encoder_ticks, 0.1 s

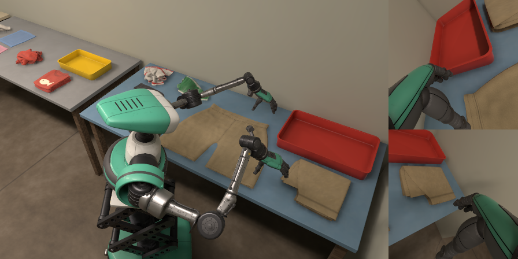R joints 88 31 -49 98 50 -103 47, 585 -115 277, 0 0 -100, 100 0 0, 96, tips 15 -12 123, 21 106 124, 4 106 125, -13 107 122, -28 104 102. L joints 78 46 -37 53 67 -73 -21, 683 437 147, -1 0 -100, -97 25 1, 96, tips 15 12 123, 21 -106 124, 4 -106 125, -12 -107 122, -28 -104 102. Torso joints 193. Base. Camera 274 -925 1296, 0 73 -68, 100 -3 -3
3049,2400,1491,3167,2615,878,2584,96,15,-12,123,21,106,124,4,106,125,-13,107,122,-28,104,102,2934,2571,1630,2649,2809,1222,1812,96,15,12,123,21,-106,124,4,-106,125,-12,-107,122,-28,-104,102,193,0,0,2048

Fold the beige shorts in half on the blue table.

3049,2400,1490,3167,2615,878,2585,96,15,-12,123,21,106,124,4,106,125,-13,107,122,-28,104,102,2935,2569,1629,2646,2807,1224,1808,96,15,12,123,21,-106,124,4,-106,125,-12,-107,122,-28,-104,102,193,0,0,2048
